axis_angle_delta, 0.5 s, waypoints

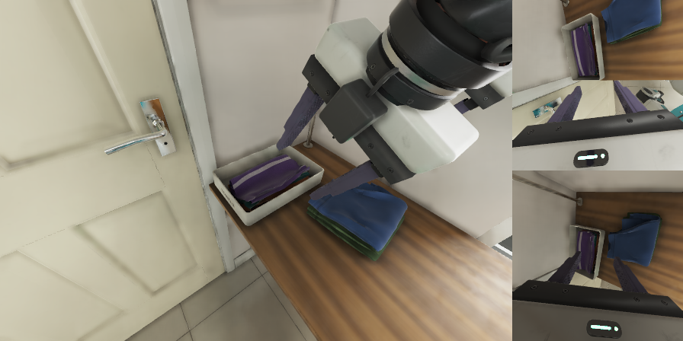R 500 -251 281, 35 31 -88, -73 -50 -47, 80. L 372 -69 281, 42 22 -88, -71 -52 -47, 80. Base. Head 0 42. Camera 154 0 469, 74 0 -67, 0 -100 0

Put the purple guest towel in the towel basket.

done
